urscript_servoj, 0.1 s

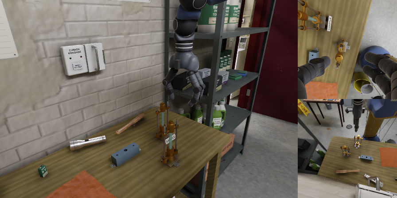R joints 8 129 -1 132 -67 32 -36, 458 -521 1144, 0 0 -100, -99 16 0, 69, tips 0 -47 177, 15 45 178, -15 45 178. Torso joints 654. Base. Camera 250 100 1415, 46 -80 -39, -87 -48 -3
servoj([0.1312, 2.2433, -0.0248, 2.3020, -1.1764, 0.5622, -0.6216])
rq_move(140)
set_thumb([0.000, -0.047, 0.177])
set_index([0.015, 0.045, 0.178])
set_middle([-0.015, 0.045, 0.178])
set_torso([0.654])
set_base([0.000, 0.000, 0.0000])

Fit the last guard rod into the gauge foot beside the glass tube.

servoj([0.1369, 2.2452, -0.0265, 2.3011, -1.1777, 0.5679, -0.6254])
rq_move(138)
set_index([0.015, 0.046, 0.178])
set_base([0.000, 0.000, -0.0002])
